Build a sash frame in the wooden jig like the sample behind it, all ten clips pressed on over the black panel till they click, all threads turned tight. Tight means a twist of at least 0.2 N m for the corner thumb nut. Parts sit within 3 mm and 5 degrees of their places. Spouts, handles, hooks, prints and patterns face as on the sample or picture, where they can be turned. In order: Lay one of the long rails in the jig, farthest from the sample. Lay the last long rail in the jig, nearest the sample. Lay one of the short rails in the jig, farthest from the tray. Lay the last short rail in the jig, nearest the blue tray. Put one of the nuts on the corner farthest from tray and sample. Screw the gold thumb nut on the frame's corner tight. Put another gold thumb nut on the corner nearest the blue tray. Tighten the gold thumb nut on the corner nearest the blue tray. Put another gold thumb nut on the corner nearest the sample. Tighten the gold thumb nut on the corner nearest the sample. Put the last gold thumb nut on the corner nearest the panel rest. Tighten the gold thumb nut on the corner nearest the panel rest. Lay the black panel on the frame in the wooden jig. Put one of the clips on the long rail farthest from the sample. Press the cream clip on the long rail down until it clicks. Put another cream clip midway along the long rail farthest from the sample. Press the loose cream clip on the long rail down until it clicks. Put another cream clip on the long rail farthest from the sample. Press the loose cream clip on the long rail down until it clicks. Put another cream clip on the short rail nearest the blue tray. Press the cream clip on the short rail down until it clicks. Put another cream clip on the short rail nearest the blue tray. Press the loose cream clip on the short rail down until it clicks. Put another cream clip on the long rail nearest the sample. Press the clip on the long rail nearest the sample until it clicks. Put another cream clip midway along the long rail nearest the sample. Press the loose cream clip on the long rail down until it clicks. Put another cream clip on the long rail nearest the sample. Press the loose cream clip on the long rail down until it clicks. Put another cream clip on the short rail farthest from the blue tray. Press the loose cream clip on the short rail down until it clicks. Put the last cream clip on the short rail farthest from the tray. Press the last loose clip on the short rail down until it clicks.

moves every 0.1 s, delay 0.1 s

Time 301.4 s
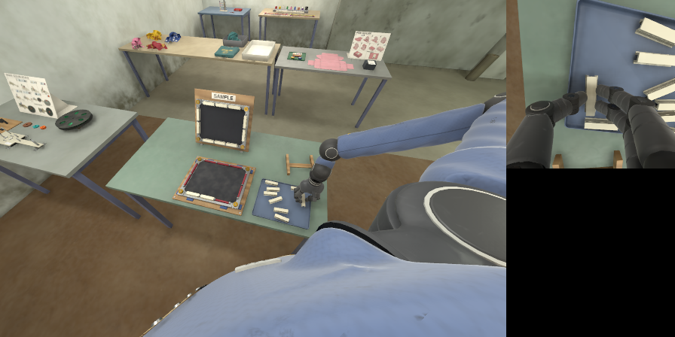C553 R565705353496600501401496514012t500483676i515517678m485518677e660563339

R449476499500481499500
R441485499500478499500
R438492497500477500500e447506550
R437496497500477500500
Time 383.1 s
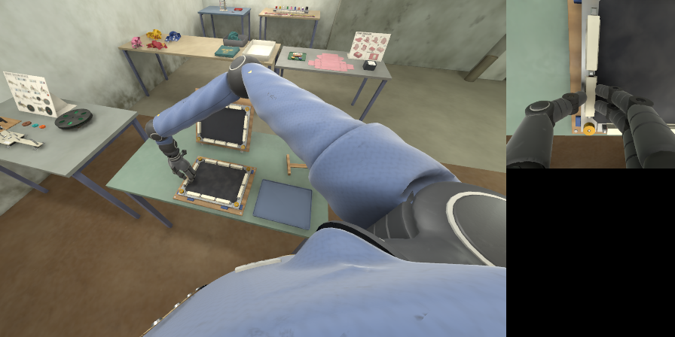C553 R404706387503600498596496472012t500482676i515516678m485517678e495563384

Rt500499500i500501500m500501500
Rt500498500i500502500m500502500
Rt500497500i500503500m500503500
Ri500503500m500503500
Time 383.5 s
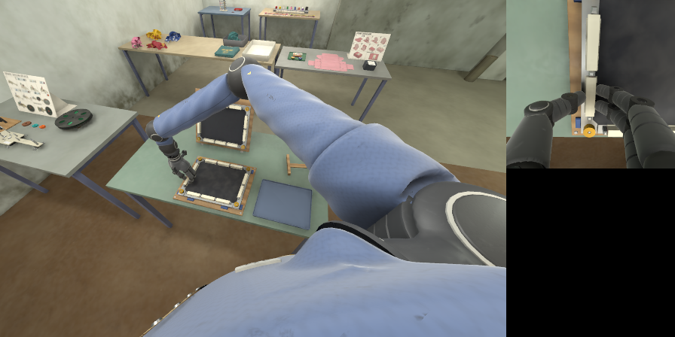C553 R404706387503600498596496472017t500480677i515519678m485519678e495563384

Ri500503500m500502500
Ri500503500
hold
R500498499t500499500i500501500
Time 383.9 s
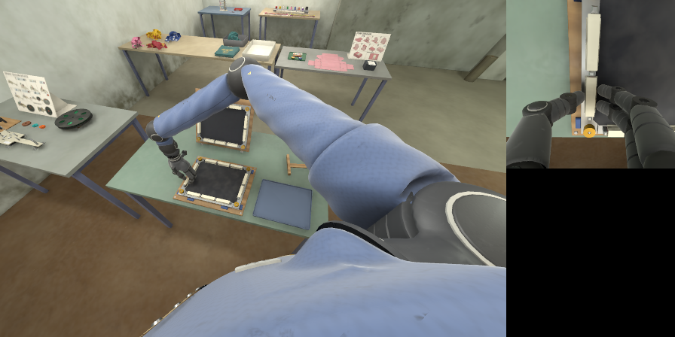C553 R404706387503600498596496472021t500478677i515522678m485521678e495563384

R500496499
R500491499t500499500
R502486498501500501500
R509487496501499502500
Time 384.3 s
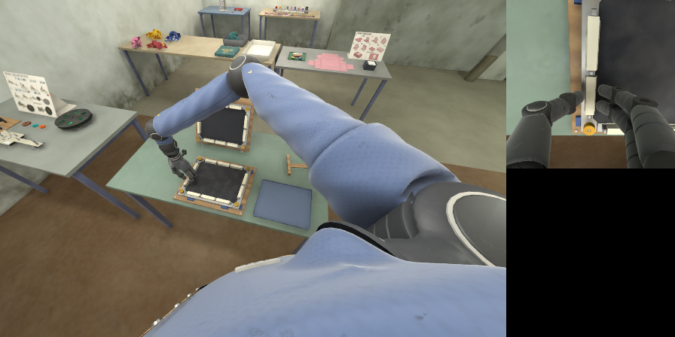C553 R405703387503600499596497472022t500477677i515522678m485521678e497561385

R516492494501498502500
R514503495501498502500
R508511497
R502515498
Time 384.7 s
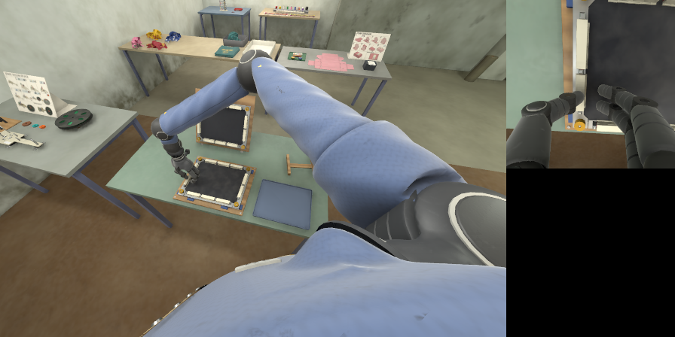C553 R409703386499600500597501475022t500477676i515522678m485521678e503560388

R501516498
R502516498
R504516497t500497503
Rt500495503
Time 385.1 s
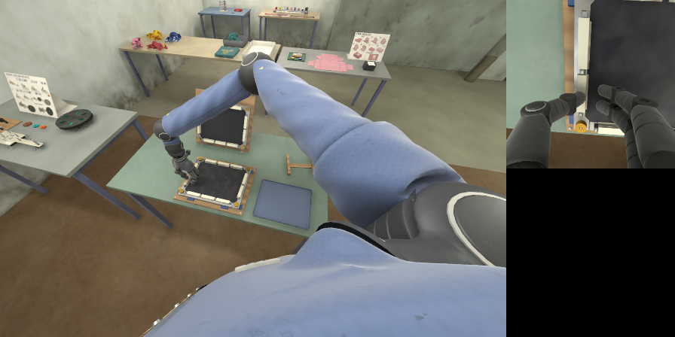C553 R408703387497600501597503474019t500480674i515522678m485521678e504561389

Rt500495504
R504514497t500494504
R504510497t500494505
R504503497t500487505i500505500m500506500
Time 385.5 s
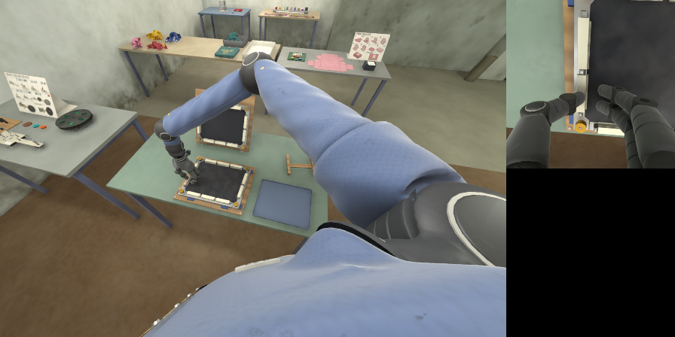C553 R408703387497600501597503475021t500479675i515522678m485521678e504561389

R503490498t500477504i500514500m500515500
R501476498t500466501i500521500m500522500e496482499
R499460498t500477499i500518500m500518500e498473501
R499453497t500494498m500511500e502471502
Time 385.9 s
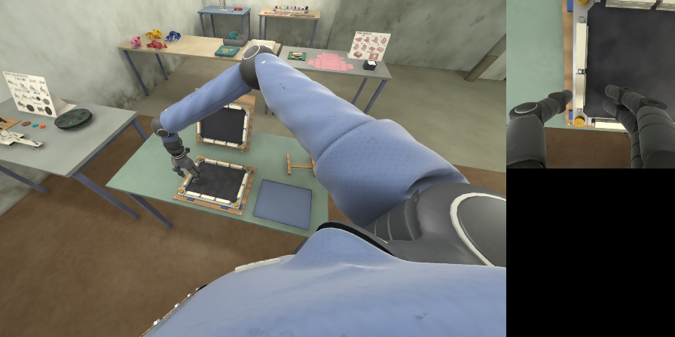C553 R410694385499600500597501474070t500448678i515541678m485541678e506553388

R500454497t500504499i500505500e505473502
R500457498t500505499e502473500
R499469499e502482500
R499480500
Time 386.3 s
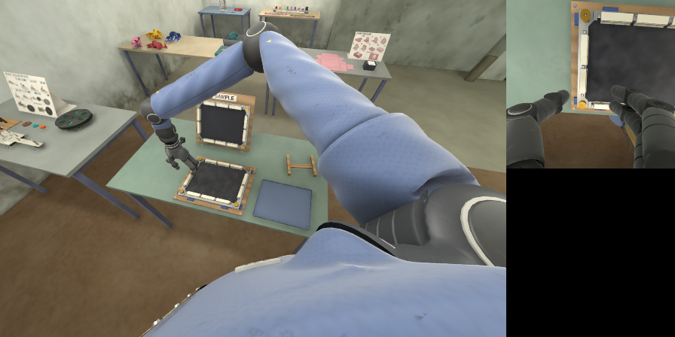C553 R410677386499600500597501475071t500452677i515545678m485545678e508542389

R499490499t500501500
R499495499
hold
hold
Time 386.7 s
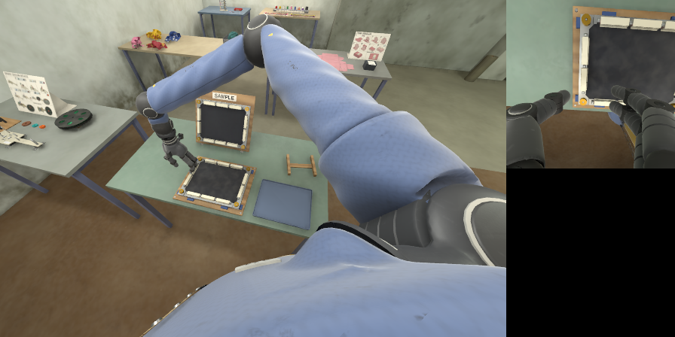C553 R410675385500600500597500475070t500453676i515545678m485545678e508541389

hold
hold
hold
hold
